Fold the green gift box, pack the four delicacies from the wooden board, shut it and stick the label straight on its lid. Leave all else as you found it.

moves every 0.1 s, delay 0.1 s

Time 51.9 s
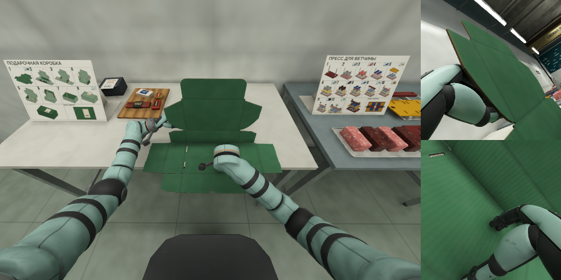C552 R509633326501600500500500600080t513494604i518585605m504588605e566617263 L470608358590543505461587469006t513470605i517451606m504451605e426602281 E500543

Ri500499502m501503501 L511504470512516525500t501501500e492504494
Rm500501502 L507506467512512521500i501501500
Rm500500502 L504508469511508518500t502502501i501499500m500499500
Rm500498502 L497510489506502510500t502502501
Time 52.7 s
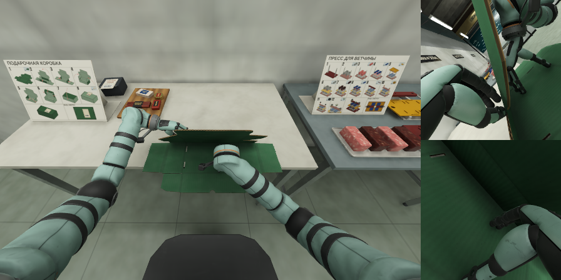C552 R509633326500600500499500600080t513494604i518585605m505592605e566617264 L471615346557582499418557505005t516467603i518450606m504450605e420602279 E500543

R506507503494489500500t500503500i500497500 L480519520499494500500t494515505
R507506504494486500500 L477523516499494501500t492524508
R506506504494485499500t500504500i500495500m499492502 L476525513499495500500t491528508
R506506503494485499500m499492501 L476515507t497508501
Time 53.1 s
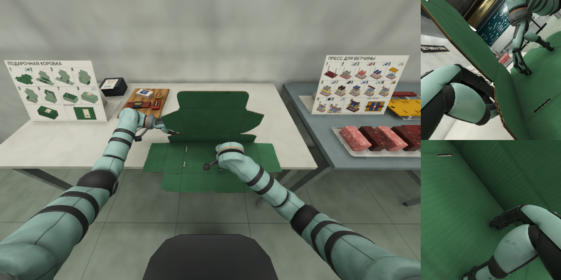C552 R510633327500600498486502599077t513497604i517583605m504589604e571615266 L462622354557582502418557497008t514469604i518448606m504449605e421597284 E500543

R506507502494485499500t500504500i501496500m500492501 L477508499501500501500t500498499i500502499
R506507502494485498500m500492501 L488499487501503501500t502494499
R506507502494485498500t500507501i501493501m500495502 L502493477500505500500
R505507503494485498500t501520500i500485501m500491502 L513490475500504500500
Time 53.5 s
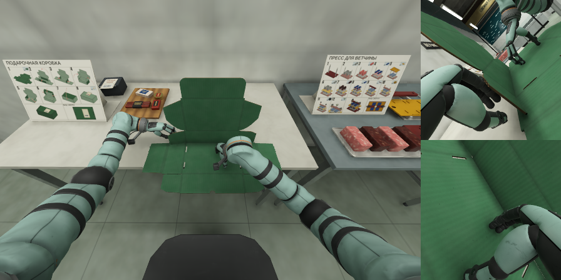C552 R512633328502600496464505593068t513501604i517580605m503583604e577612268 L454626353557582502418557497013t512475605i518450605m504449605e418595284 E500543

R505507503494485497500t501526498i500480500m500489501 L520490477
R505508502494485497500t502530494i500475498m501488500 L525491482i500499501
R505508502495485497500t502524492i500475497m501486499 L529493489i500498501
R505508502495485497500t500509496i500485498m500493499 L532494499
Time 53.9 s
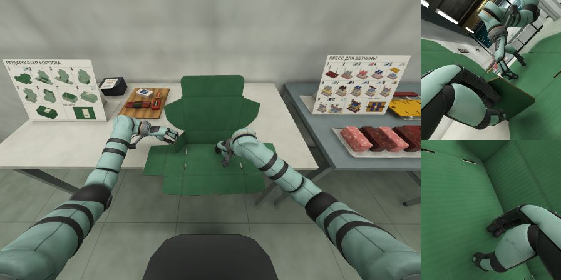C552 R513632330505600493444508583031t514526603i517569605m503571605e581608272 L462623344557582501418557500011t513473605i518451605m504449605e417604274 E500543

R505507502496485497500t499486503i501503501m500502501 L531495506
R504505501497490498500t498472506i501515503m500510503 L520497506m500497501
Rt498474505i501518503m500512503
Rt499484501i501520502m500513503
